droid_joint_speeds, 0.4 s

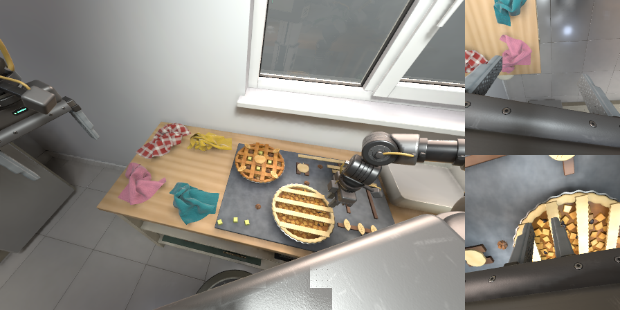R joints 69 79 -102 120 -63 -19 66, 308 -477 94, 0 0 -100, -87 49 0, 26. L joints 142 32 -119 119 -71 38 -143, 437 239 469, 1 0 -100, -70 71 0, 110. Torso joints 821. Base. Head -16 50. Camera 124 -22 732, 62 -18 -77, -28 -96 0

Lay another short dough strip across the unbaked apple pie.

[0.02, 0.06, 0.13, -0.94, 0.05, 0.50, -0.88, 0.77, 0.00, 0.00, 0.00, 0.00, 0.00, 0.00, 0.00, 0.00, 0.000, 0.000, 0.000, 0.000, 0.00, 0.00]
